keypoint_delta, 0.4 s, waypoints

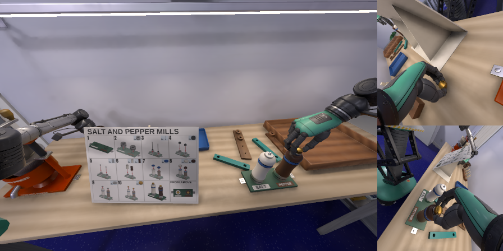R 376 335 297, 1 100 -1, -100 1 -2, 27, tips 15 26 124, 24 68 125, 6 68 125, -10 39 64, -21 39 59. L -411 495 409, 0 100 0, -90 0 43, 16, tips 15 -30 124, 23 -62 125, 6 -59 125, -10 -43 56, -22 -42 51. Base. Camera 510, -1 60 80, 100 2 0

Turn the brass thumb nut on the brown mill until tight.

R498499500486501524518501476t500504500i500495500m500495500r500501501l500500500 L499500500515500493488500506t501490497i499508497m500503499r500500500l500500500 B500500500
